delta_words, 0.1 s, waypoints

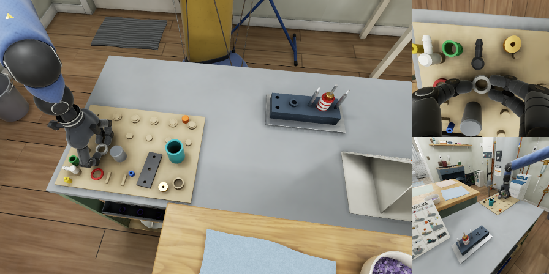R -350 687 337, 0 100 0, 14 0 99, 29, tips 0 -25 159, 15 26 161, -15 26 160. Base. Camera 704, -2 88 48, 100 2 0

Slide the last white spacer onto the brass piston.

R right 0 close 1t500497500i500498500m500496500 B500500500
